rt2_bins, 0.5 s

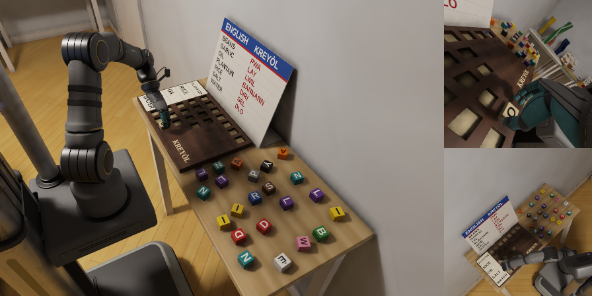R 329 233 50, 3 0 -100, -3 -100 -1, 37, tips 12 15 105, 18 64 106, 3 64 105. Base. Camera 102 -632 755, 34 64 -69, 88 -47 0

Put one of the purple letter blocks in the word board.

0 143 56 144 127 130 142 139 128 128 128 128 128 128 128 128 128 128 128 128
